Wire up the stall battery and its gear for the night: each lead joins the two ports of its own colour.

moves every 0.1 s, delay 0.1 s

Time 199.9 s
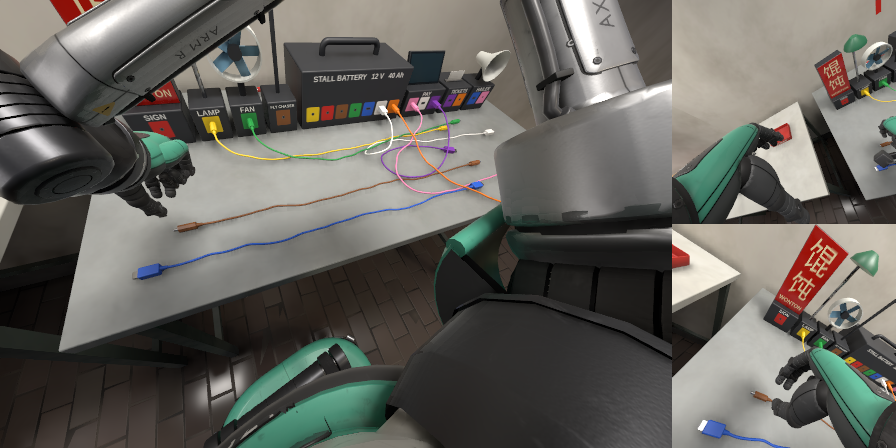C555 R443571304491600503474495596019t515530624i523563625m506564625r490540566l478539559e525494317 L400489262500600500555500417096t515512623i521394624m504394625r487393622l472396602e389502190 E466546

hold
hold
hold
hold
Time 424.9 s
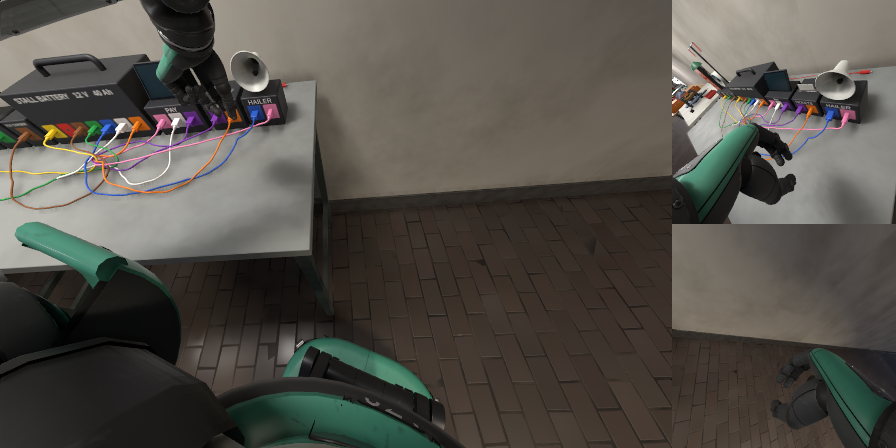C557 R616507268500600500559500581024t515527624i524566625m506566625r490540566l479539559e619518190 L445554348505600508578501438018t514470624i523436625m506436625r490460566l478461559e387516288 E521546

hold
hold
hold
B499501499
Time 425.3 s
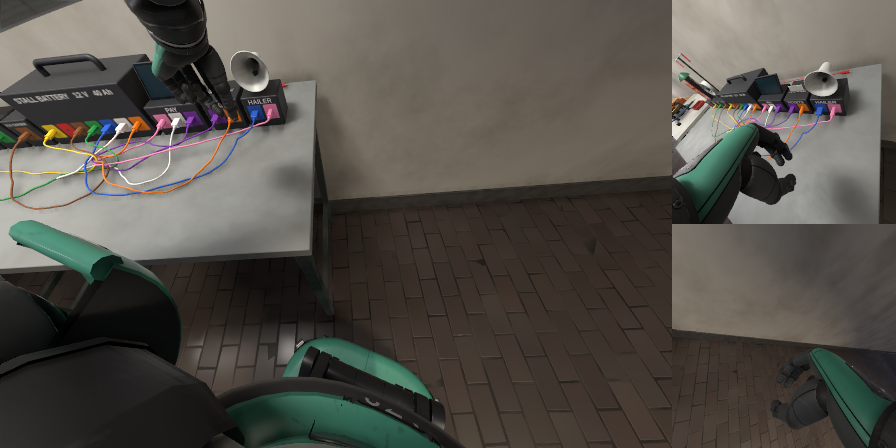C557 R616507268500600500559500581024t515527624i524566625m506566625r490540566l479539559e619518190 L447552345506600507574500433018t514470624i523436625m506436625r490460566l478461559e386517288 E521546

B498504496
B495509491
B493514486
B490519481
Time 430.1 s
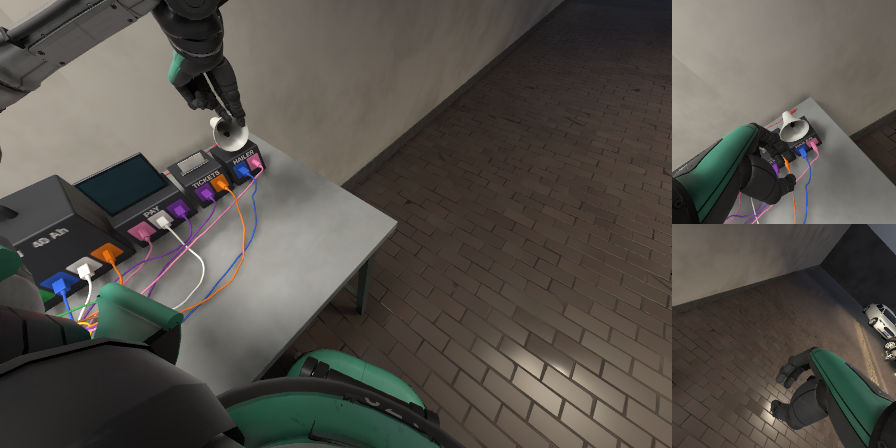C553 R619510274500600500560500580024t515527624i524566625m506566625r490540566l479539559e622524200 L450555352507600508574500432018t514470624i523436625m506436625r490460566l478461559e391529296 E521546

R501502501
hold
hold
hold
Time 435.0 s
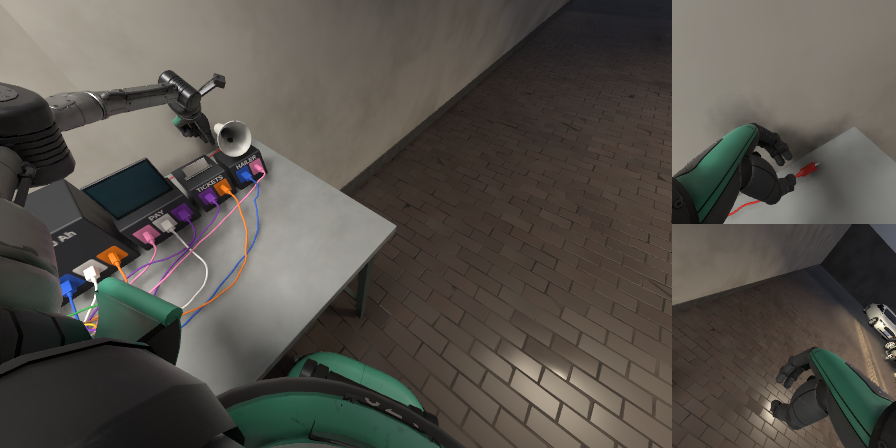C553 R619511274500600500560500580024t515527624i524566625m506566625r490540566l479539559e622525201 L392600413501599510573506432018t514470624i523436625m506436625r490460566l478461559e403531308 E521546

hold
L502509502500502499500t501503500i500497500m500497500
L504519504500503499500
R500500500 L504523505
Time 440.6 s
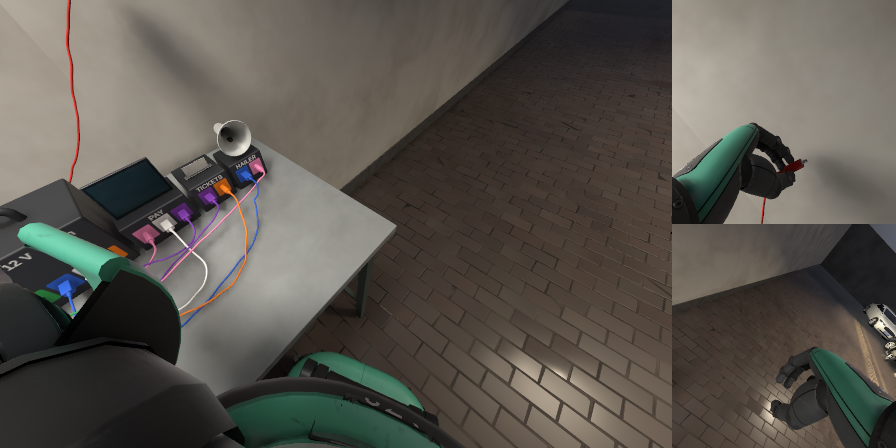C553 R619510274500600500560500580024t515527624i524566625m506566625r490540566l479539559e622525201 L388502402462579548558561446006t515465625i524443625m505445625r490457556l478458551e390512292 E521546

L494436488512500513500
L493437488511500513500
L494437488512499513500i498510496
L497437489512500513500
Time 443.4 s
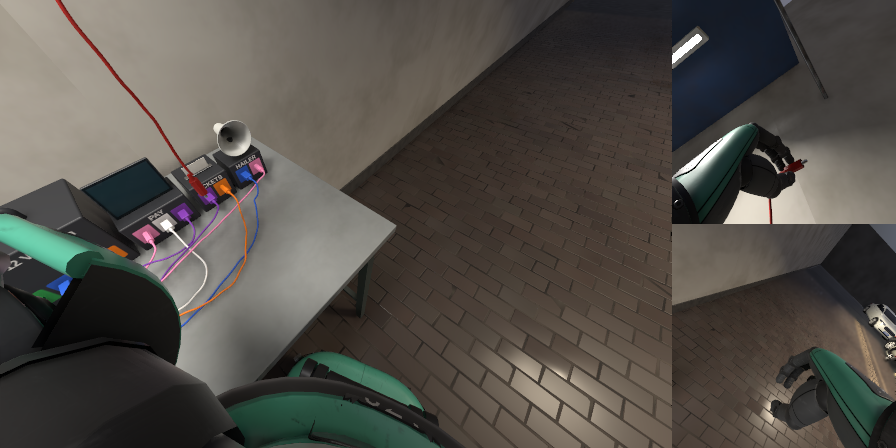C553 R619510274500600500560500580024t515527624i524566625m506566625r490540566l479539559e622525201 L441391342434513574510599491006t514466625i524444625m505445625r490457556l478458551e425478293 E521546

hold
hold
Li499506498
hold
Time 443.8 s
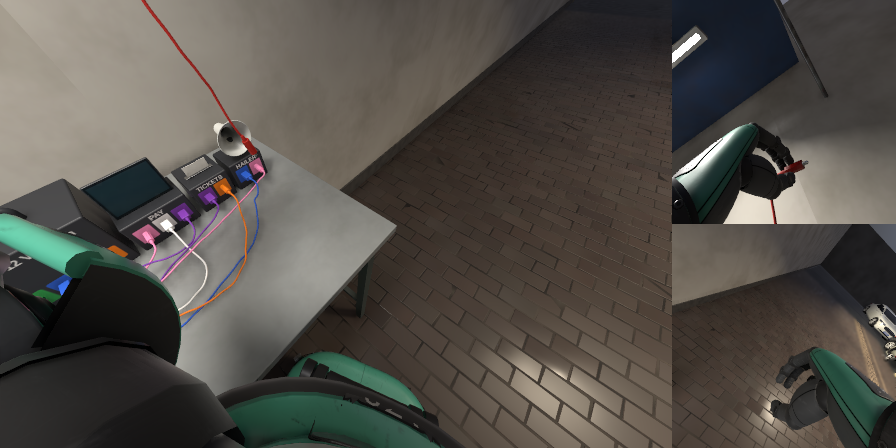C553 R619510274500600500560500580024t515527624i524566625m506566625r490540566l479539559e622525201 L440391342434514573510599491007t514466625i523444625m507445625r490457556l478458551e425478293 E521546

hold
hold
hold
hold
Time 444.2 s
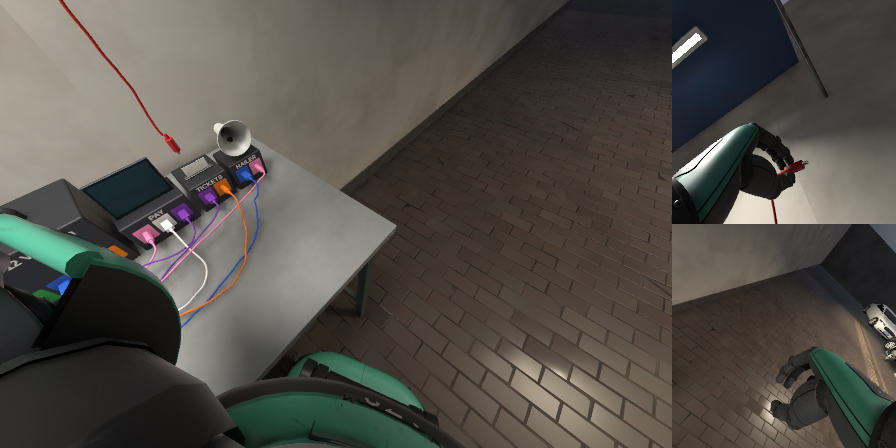C553 R619510274500600500560500580024t515527624i524566625m506566625r490540566l479539559e622525201 L440391342434514573510599491007t514466625i523444625m507445625r490457556l478458551e425478293 E521546

hold
hold
hold
hold
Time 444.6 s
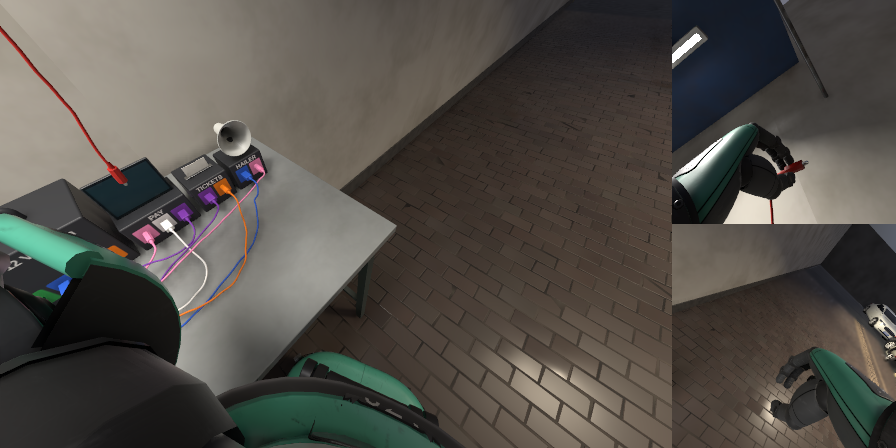C553 R619510274500600500560500580024t515527624i524566625m506566625r490540566l479539559e622525201 L440391342434514573510599491007t514466625i523444625m507445625r490457556l478458551e425478293 E521546

hold
hold
hold
Lt501485495
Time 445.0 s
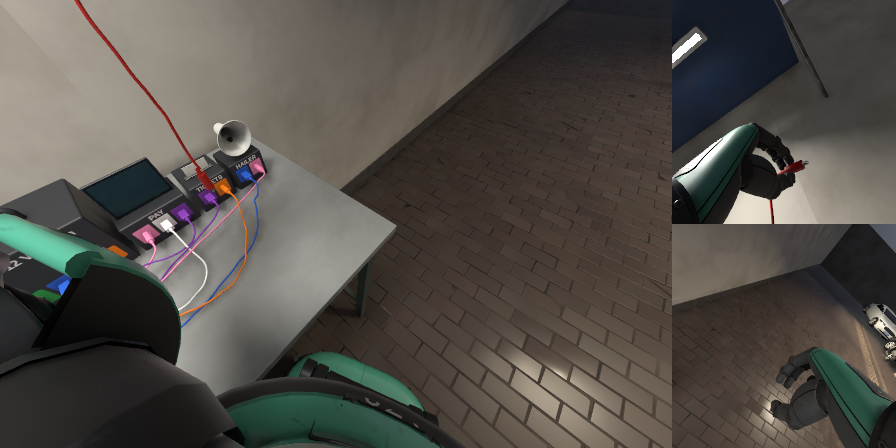C553 R619510274500600500560500580024t515527624i524566625m506566625r490540566l479539559e622525201 L440391342434514573510599491007t514466625i523444625m507445625r490457556l478458551e425478293 E521546

hold
B500499505
B499497513
B498494524
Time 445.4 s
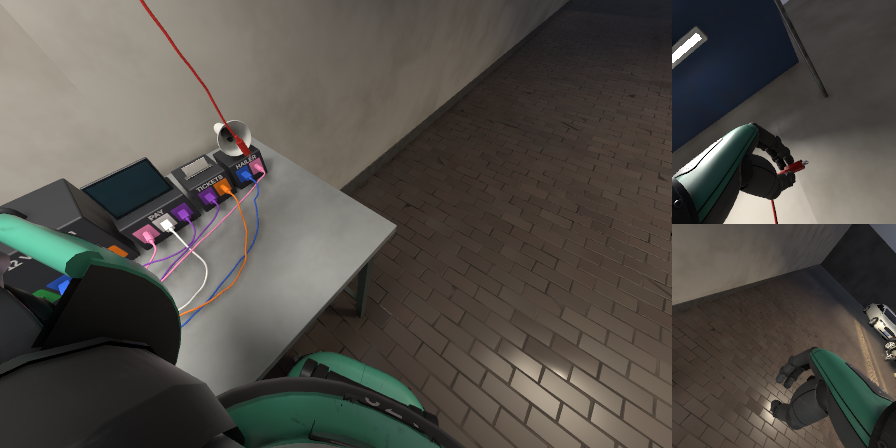C553 R619510274500600500560500580024t515527624i524566625m506566625r490540566l479539559e622525201 L440391342434514573510599491007t514466625i523444625m507445625r490457556l478458551e425478293 E521546

B498492534
B498490543
B497489551
B496487559
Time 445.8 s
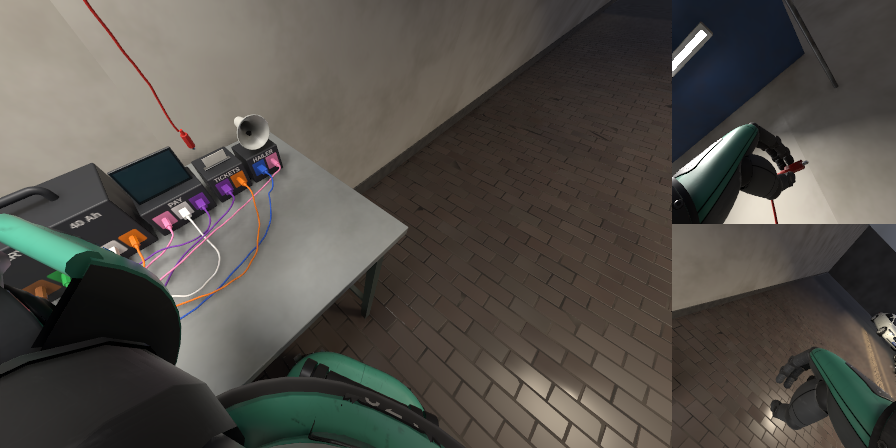C553 R619510274500600500560500580024t515527624i524566625m506566625r490540566l479539559e623525203 L440391342434514573510599491007t514466625i523444625m507445625r490457556l478458551e424478292 E521546

B496485567
B496484573
B496483577
B496482580
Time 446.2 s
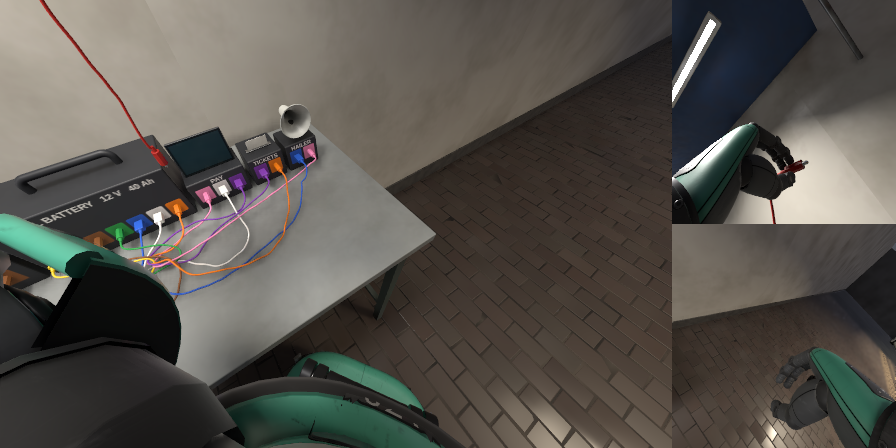C553 R619510274500600500560500580024t515527624i524566625m506566625r490540566l479539559e623525204 L440391342434514573510599491007t514466625i523444625m507445625r490457556l478458551e424478291 E521546

B496481583
B496481585
B496481585
B496481583
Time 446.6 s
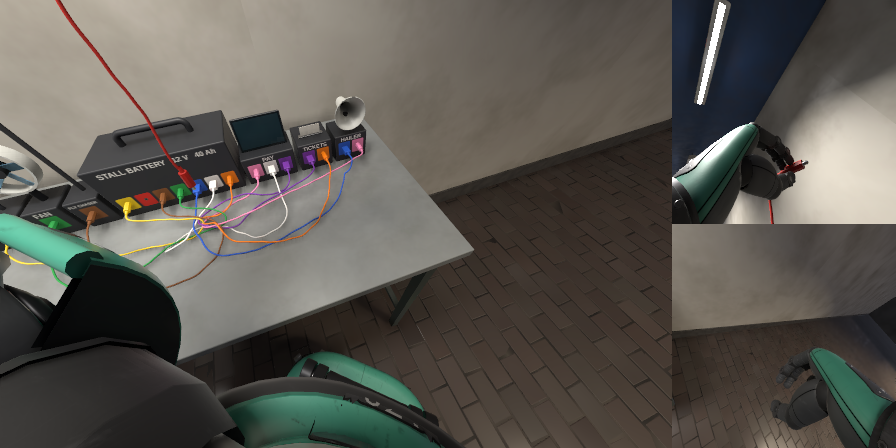C553 R619510274500600500560500580024t515527624i524566625m506566625r490540566l479539559e623525204 L440391342434514573510599491007t514466625i523444625m507445625r490457556l478458551e424478291 E521546

Lt502486496i499506498 B496482581
B496483577
B496484573
B496485566
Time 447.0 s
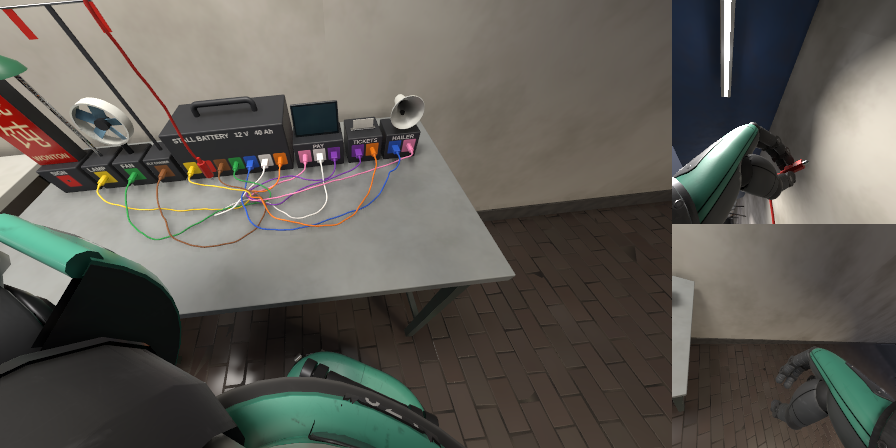C553 R619510274500600500560500580024t515527624i524566625m506566625r490540566l479539559e623525204 L440391342434514573510599491007t515466625i523444625m507445625r490457556l478458551e424478291 E521546

B497487560
B497489552
B497490543
B498492533
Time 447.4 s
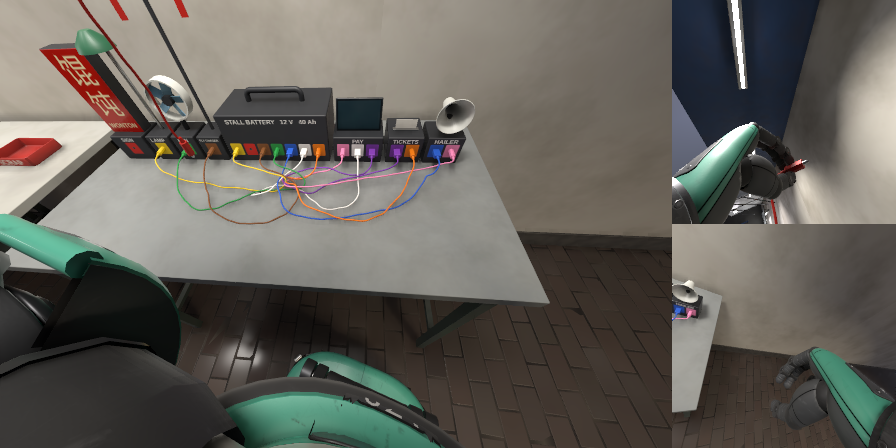C553 R619510274500600500560500580024t515527624i524566625m506566625r490540566l479539559e622525202 L440391342434514573510599491007t515466625i523444625m507445625r490457556l478458551e424478292 E521546

B499495524
B499497514
hold
hold
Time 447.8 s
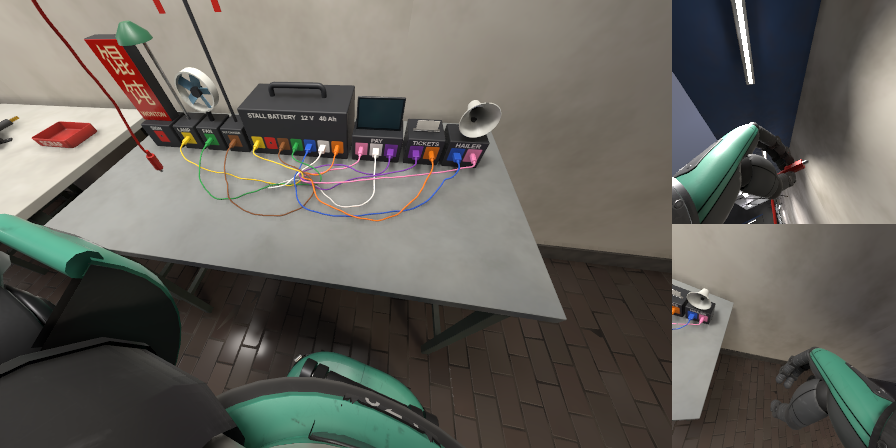C553 R619510274500600500560500580024t515527624i524566625m506566625r490540566l479539559e622525201 L440391342434514573510599491007t515466625i523444625m507445625r490457556l478458551e425478293 E521546

hold
hold
hold
hold
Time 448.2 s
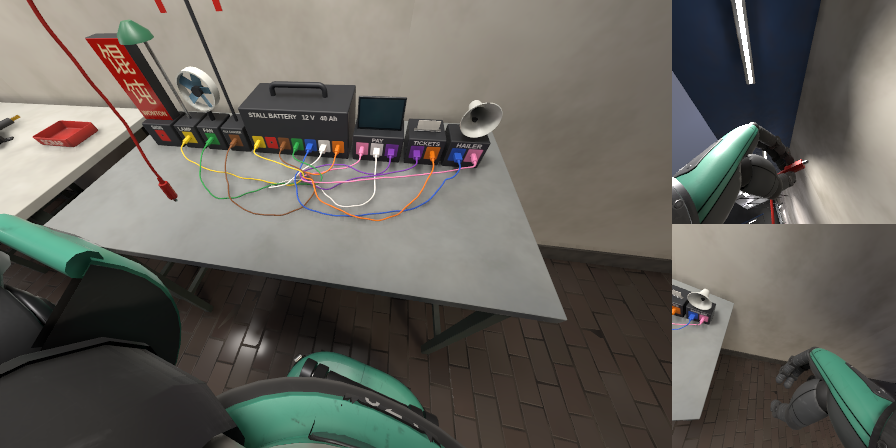C553 R619510274500600500560500580024t515527624i524566625m506566625r490540566l479539559e622525201 L440391342434514573510599491007t515466625i523444625m507445625r490457556l478458551e425478293 E521546

hold
hold
hold
hold
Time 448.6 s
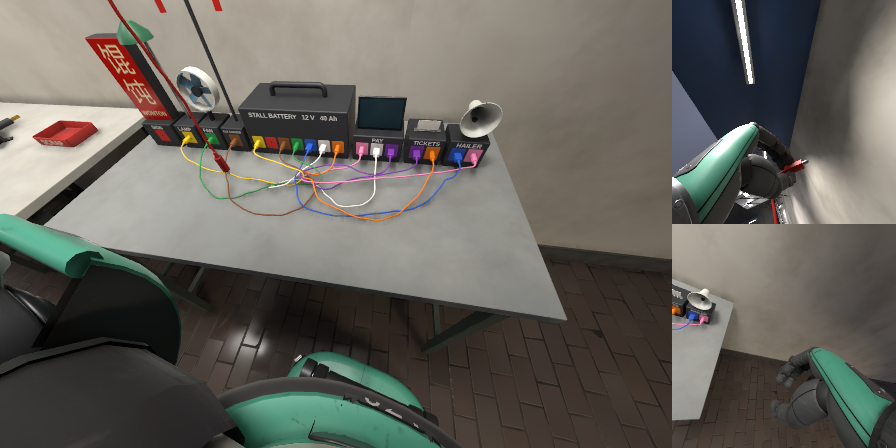C553 R619510274500600500560500580024t515527624i524566625m506566625r490540566l479539559e622525201 L440391342434514573510599491007t515466625i523444625m507445625r490457556l478458551e425478293 E521546

hold
hold
hold
hold
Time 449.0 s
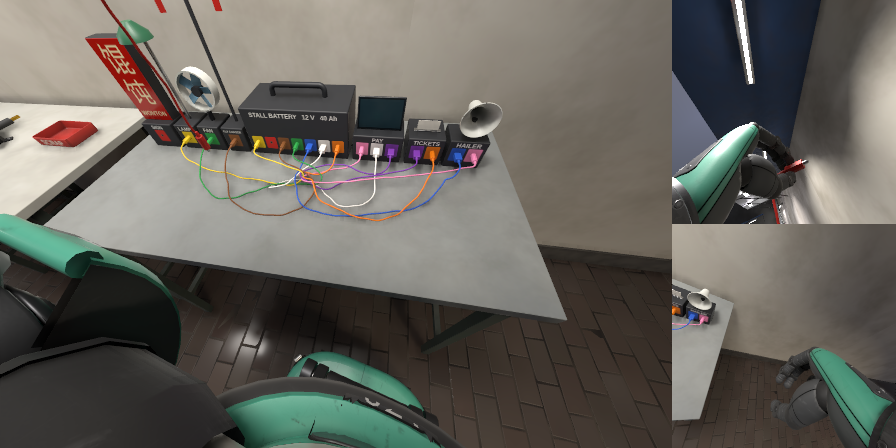C553 R619510274500600500560500580024t515527624i524566625m506566625r490540566l479539559e622525201 L440391342434514573510599491007t515466625i523444625m507445625r490457556l478458551e425478293 E521546

hold
hold
L490505503499504499500
L478511506497508498500
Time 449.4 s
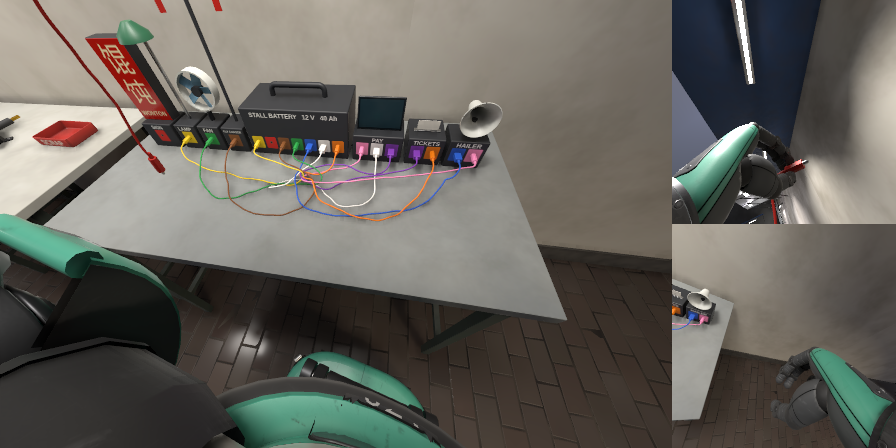C553 R619510274500600500560500580024t515527624i524566625m506566625r490540566l479539559e622525201 L440391342434514574510599491007t515466625i523444625m507445625r490457556l478458551e424478294 E521546

L462518510495512497500t501484495m499507497
L452524513494515497500t501485495i499505498m499506497
L445528515493518496500i499506498m499507497e454532497
L442530516492520496500e455533492
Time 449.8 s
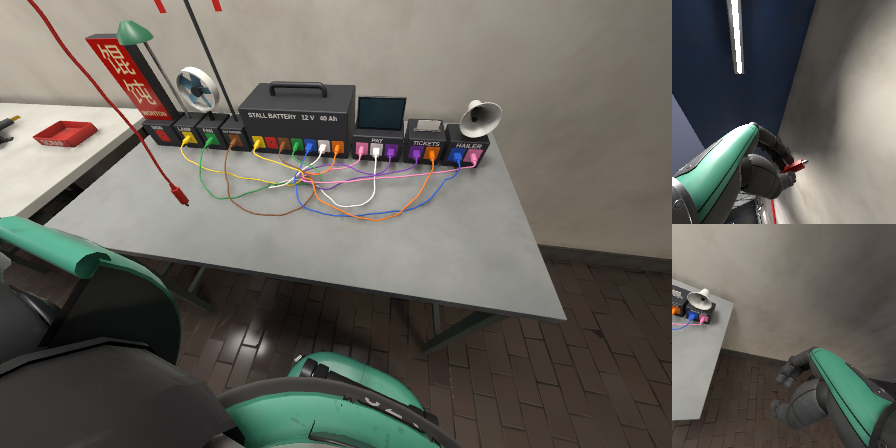C553 R619510274500600500560500580024t515527624i524566625m506566625r490540566l479539559e622525201 L425400347449522583511598482007t515466625i523444625m506445625r490457556l478458551e408489294 E521546

L441530516492521495500t501483494i499507497
L441531517491521495500t501481494i498508497m499508496
L445535518490520495500t501481493m499509495
L453541517489519495500
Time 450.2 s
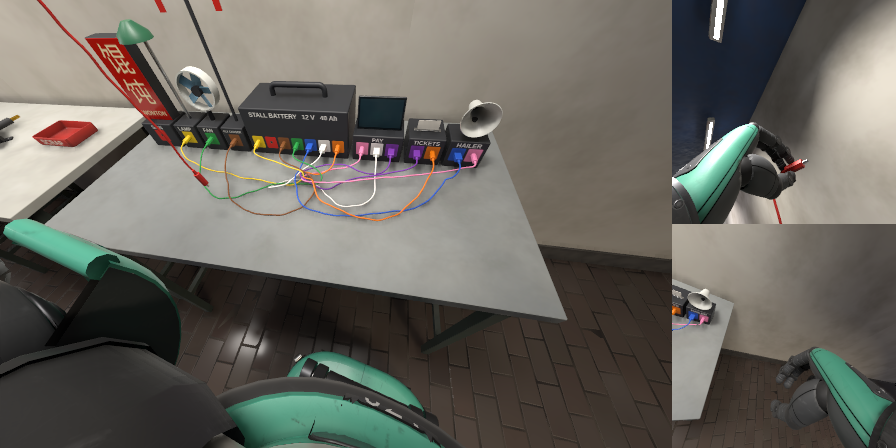C553 R619510274500600500560500580024t515527624i524566625m506566625r490540566l479539559e622525201 L402413355477535591510594466006t515466625i523444625m506445625r490457556l478458551e394502290 E521546

L472550516487514495500i499509497m500509496
L491557514484508496500
L509560514483503497500e485523490
L519560513483500496500
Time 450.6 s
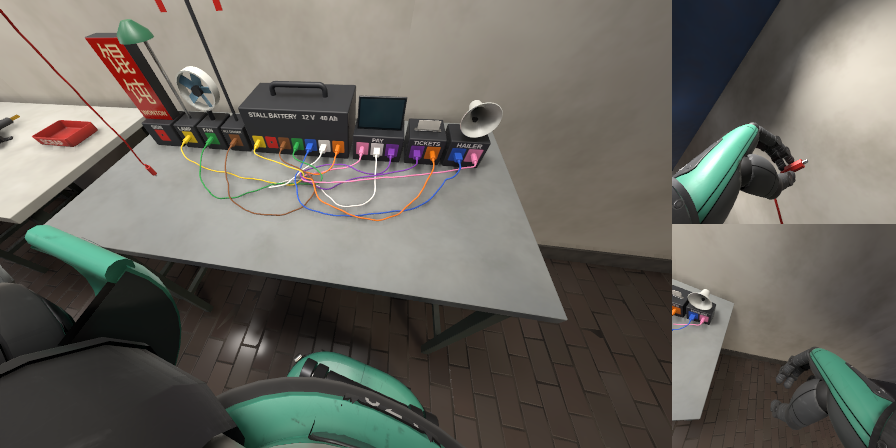C553 R619510274500600500560500580024t515527624i524566625m506566625r490540566l479539559e622525201 L393436361494554584509584447006t515465625i524444625m506445626r490457556l478458551e387513287 E521546

L524559513484498496500
L525559515484496496500
L525558517484495496500
L526557517485495497500
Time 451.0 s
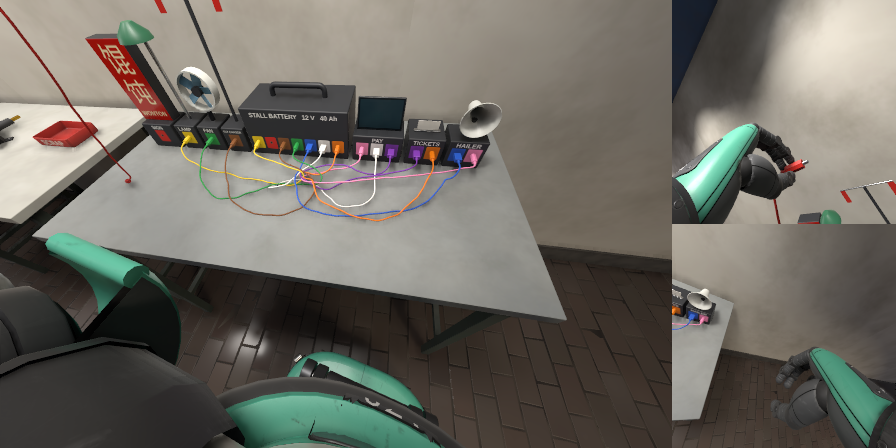C553 R619510274500600500560500580024t515527624i524566625m506566625r490540566l479539559e622525201 L402461366495571570516570430006t515466625i524444625m507445626r490457556l478458551e383520284 E521546

L527557517486495497500
L527557517486495496500
L526558516485494496500
L526559514485493496500
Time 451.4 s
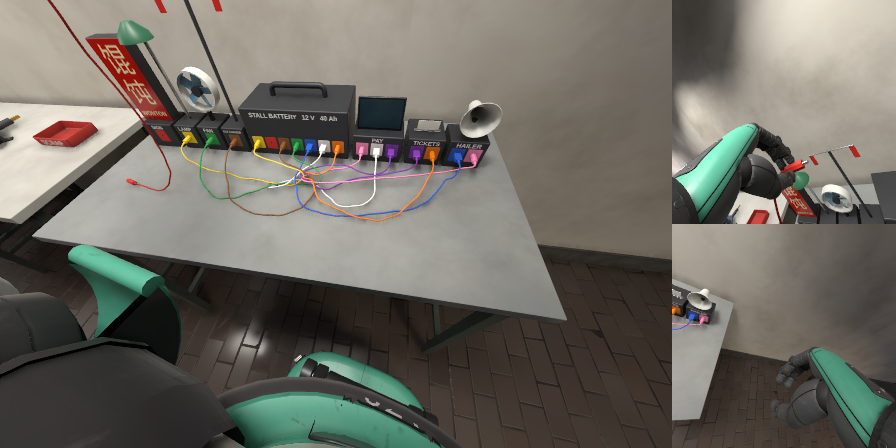C553 R619510274500600500560500580024t515527624i524566625m506566625r490540566l479539559e622525201 L413486373494584554525554419006t515465625i524444625m507445626r490457556l478458551e383523285 E521546

L527559510486492495500
L527559506487491494500
L527559501488490494500e505502507
L527560498488489494500e506501508
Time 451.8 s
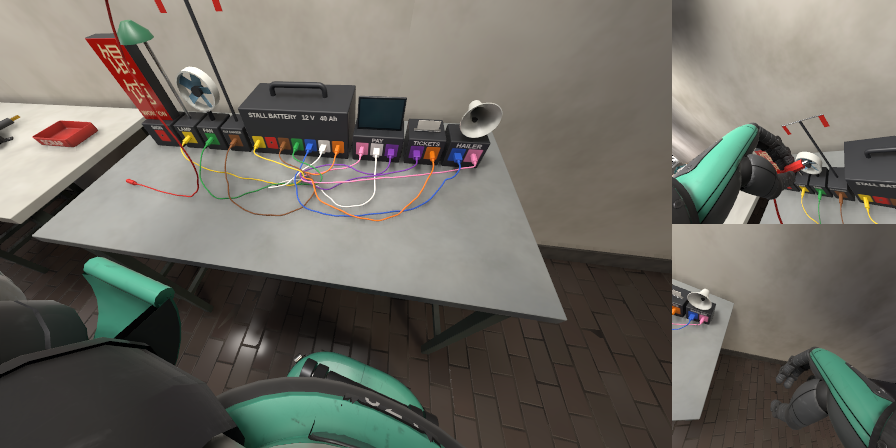C553 R619510274500600500560500580024t515527624i524566625m506566625r490540566l479539559e622525200 L424512376495593536538535414006t515465625i524444625m507445626r490457556l478458551e385524288 E521546

L527559497488488493500e508501510
L526560498488487493500e509502513
L524561499489487493500
L520562499490486494500
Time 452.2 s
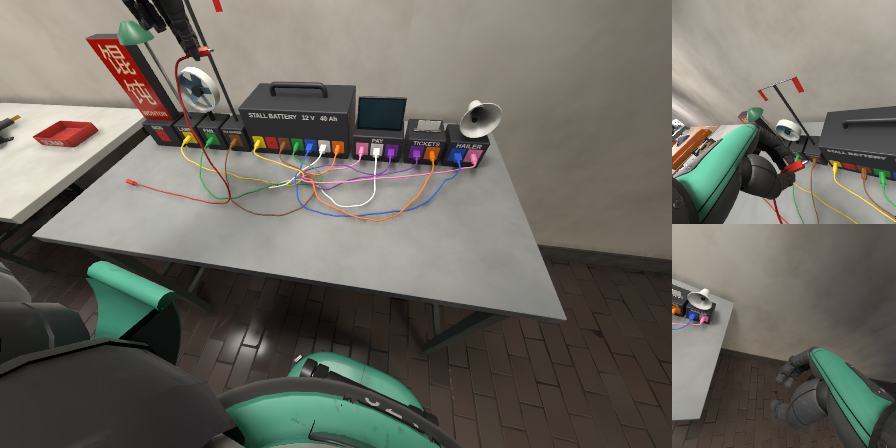C553 R619511274500600500560500580024t515527624i524566625m506566625r490540566l479539559e622525201 L435537374499598520556517419006t515465625i524444625m507445626r490457556l478458551e388525293 E521546

L513564500493483496500
L507565503496481497500
L502566505498479498500t501487496i498506497m499507496e512509514
L498565505499477499500t501486495
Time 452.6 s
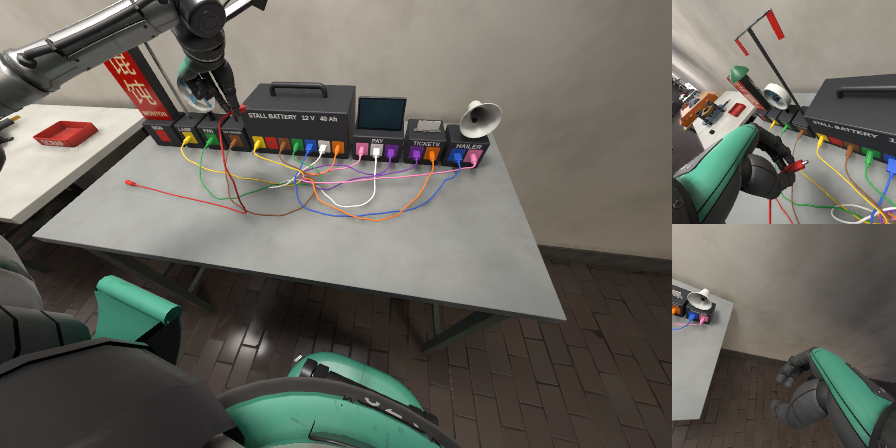C553 R619511274500600500560500580024t515527624i524566625m506566625r490540566l479539559e622525201 L440565374502599511575506434006t515465625i524444625m507445626r490457556l478458551e393530299 E521546

L496561506500473500500
L495556506501470500500t501486496i499506498m500506497
L495545506502469499500t501484495i499507498m500507497
L496534507502470499500t502483494i499508497m500508496
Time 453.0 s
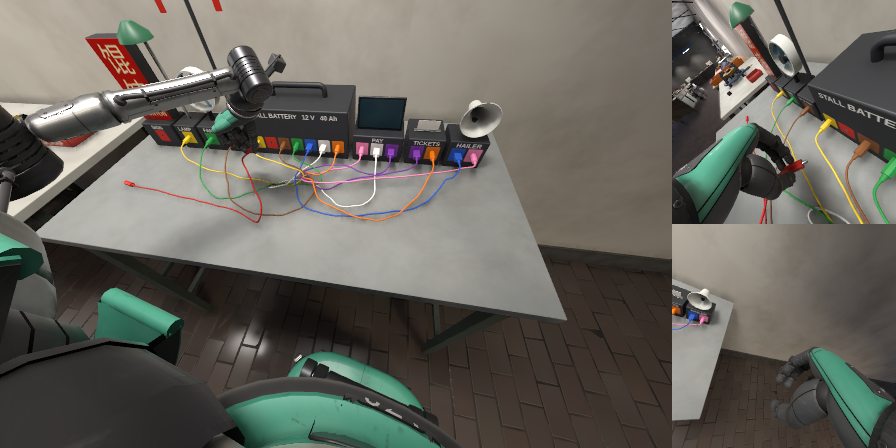C553 R619510274500600500560500580024t515527624i524566625m506566625r490540566l479539559e622525201 L439589377498599511595506468007t515466625i524444625m506445625r490457556l478458551e402535307 E521546

L498525511501476499500t502481494m499509496
L500520513501484500500i498508497e523506514
L501511509501492500500
L500503504t502479492
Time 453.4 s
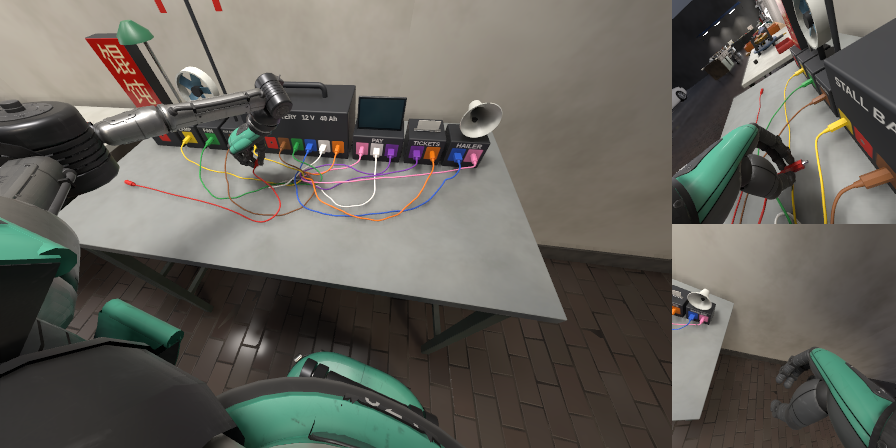C553 R619510274500600500560500580024t515527624i524566625m506566625r490540566l479539559e622525200 L438600381495599512600505498006t515466625i524444625m506445625r490457556l478458551e410538312 E521546

hold
hold
hold
hold
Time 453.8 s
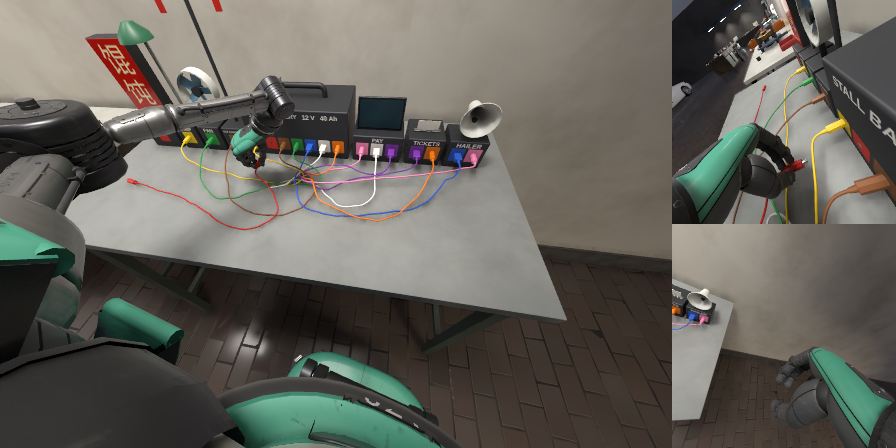C553 R619510274500600500560500580024t515527624i524566625m506566625r490540566l479539559e622525201 L438600382495599512600505499006t515465625i524443625m506445625r490457556l478458551e411539312 E521546

hold
hold
hold
hold
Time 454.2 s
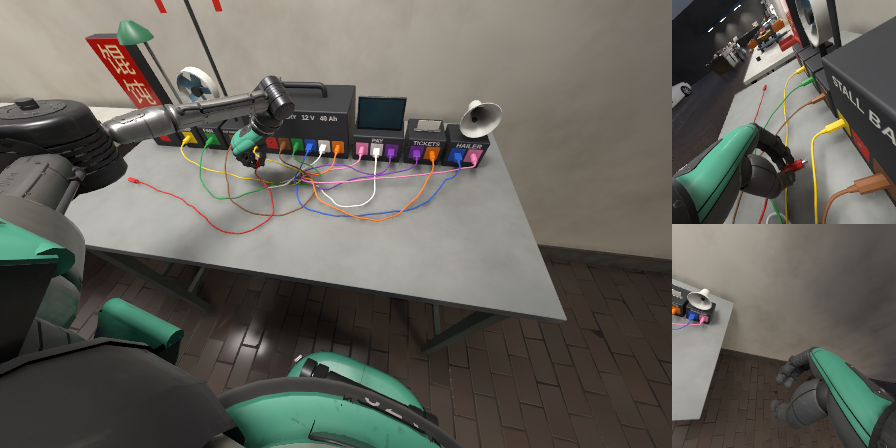C553 R619510274500600500560500580024t515527624i524566625m506566625r490540566l479539559e622525201 L438600382495599512600505499006t515465625i524443625m506445626r490457556l478458551e410539312 E521546

hold
hold
hold
L502495509500501500500
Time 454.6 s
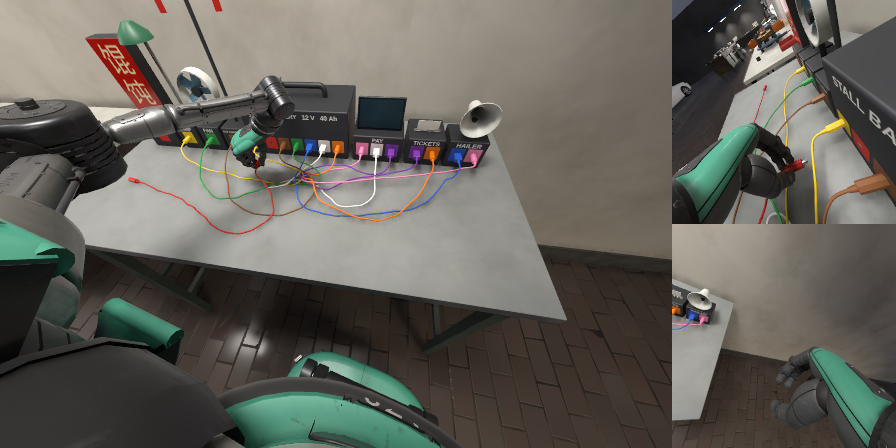C553 R619510274500600500560500580024t515527624i524566625m506566625r490540566l479539559e622525201 L438600382495599512600505499006t515465625i524443625m506445626r490457556l478458551e410539312 E521546

L504491518
L506492523500501500500
L505497523500501500500
L505500523500502500500
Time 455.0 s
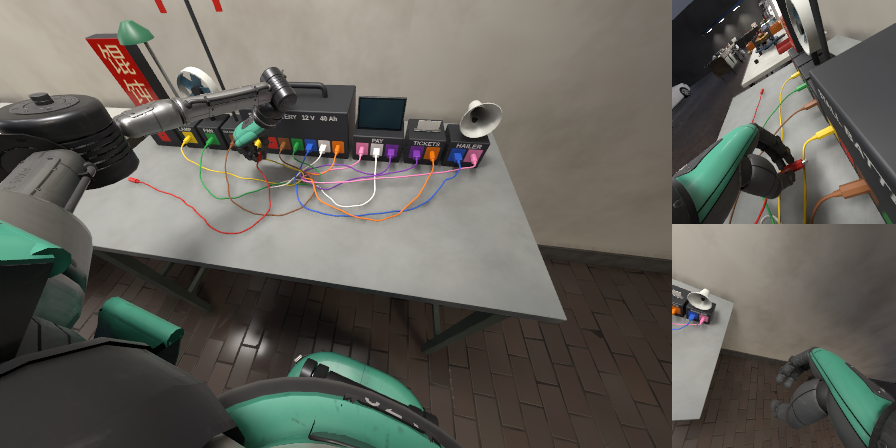C553 R619510274500600500560500580024t515527624i524566625m506566625r490540566l479539559e622525201 L439598389495599512600505498006t515465625i524443625m506445626r490457556l478458551e417538316 E521546

L504501521
L504503517
L503504513
L502506508
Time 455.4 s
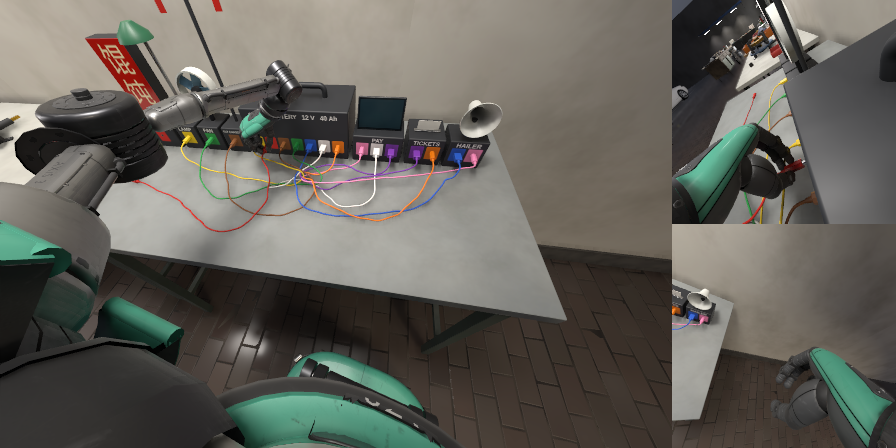C553 R619510274500600500560500580024t515527624i524566625m506566625r490540566l479539559e622525201 L441599397496599511600505496006t515465625i524443625m506444626r490457556l478458551e425539318 E521546

L501506505
L500504503
L500501502
L501500503
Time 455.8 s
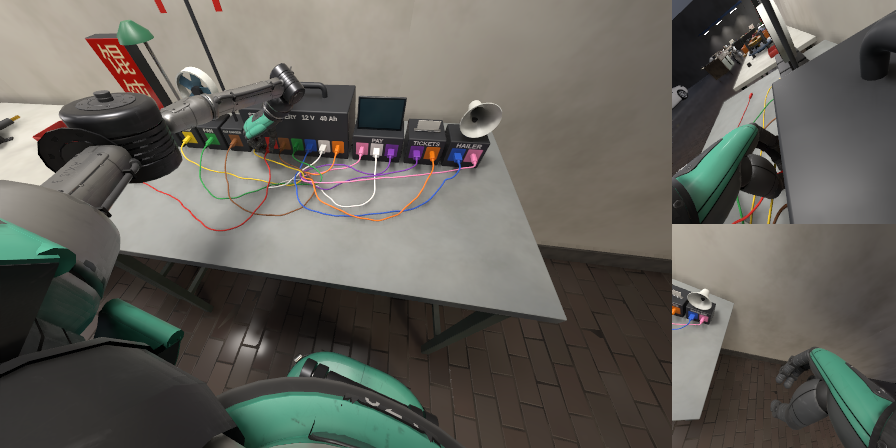C553 R619510274500600500560500580024t515527624i524566625m506566625r490540566l479539559e622525201 L441601399496599512600505496006t515465625i524443625m506444626r490457556l478458551e427540319 E521546

L501499505
L501498505
L501498504
L502499504
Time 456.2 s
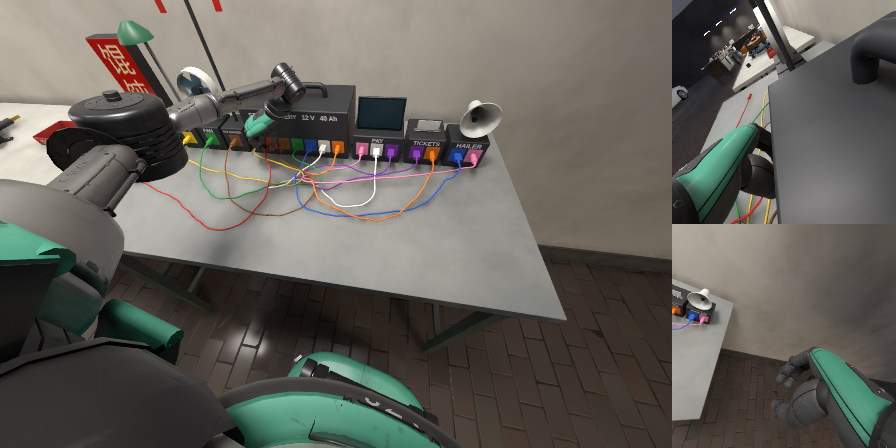C553 R619510274500600500560500580024t515527624i524566625m506566625r490540566l479539559e622525201 L442601401495599512600505496006t515465625i524443625m506444626r490457556l478458551e430540320 E521546

L502499504
hold
L501500502
hold
